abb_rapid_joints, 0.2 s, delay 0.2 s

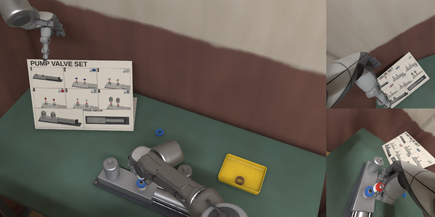R joints 45 100 -64 134 94 -31 -16, 470 -351 125, 1 0 -100, 54 84 0, 23, tips 15 29 134, 26 66 135, 7 69 135, -11 47 60. L joints 113 33 -68 62 -101 88 -127, 694 -44 480, 0 0 -100, -100 0 0, 104, tips 9 10 133, 25 -112 135, 6 -113 135, -11 -113 131. Torso joints 728. Camera -149 -529 1227, 64 10 -76, 15 -99 -1
T_ROB_R: MoveAbsJ [45.1,99.7,-63.7,134.2,94.2,-31.2,-15.7], vmax, fine, tool0;
T_ROB_R: g_MoveTo 22.8;
T_ROB_R: Set_thumb [15.0,28.6,134.0];
T_ROB_R: Set_index [26.3,66.5,135.5];
T_ROB_R: Set_middle [6.7,68.6,135.2];
T_ROB_R: Set_ring [-10.9,46.7,60.5];
T_ROB_L: MoveAbsJ [112.6,32.9,-68.4,61.5,-101.5,88.2,-127.5], vmax, fine, tool0;
T_ROB_L: g_MoveTo 103.7;
T_ROB_L: Set_thumb [8.8,9.9,133.1];
T_ROB_L: Set_index [24.9,-112.5,134.8];
T_ROB_L: Set_middle [6.5,-112.6,135.3];
T_ROB_L: Set_ring [-11.4,-113.3,131.3];
Set_torso [728.0];

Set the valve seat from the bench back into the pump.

T_ROB_R: MoveAbsJ [42.4,98.9,-65.2,134.8,89.6,-28.7,-14.0], vmax, fine, tool0;
T_ROB_R: g_MoveTo 8.0;
T_ROB_R: Set_thumb [17.0,46.5,129.0];
T_ROB_R: Set_index [24.5,57.2,132.4];
T_ROB_R: Set_middle [6.7,60.8,132.2];
T_ROB_R: Set_ring [-10.9,46.8,60.5];
T_ROB_L: MoveAbsJ [112.6,33.0,-68.4,61.6,-101.5,88.2,-127.4], vmax, fine, tool0;
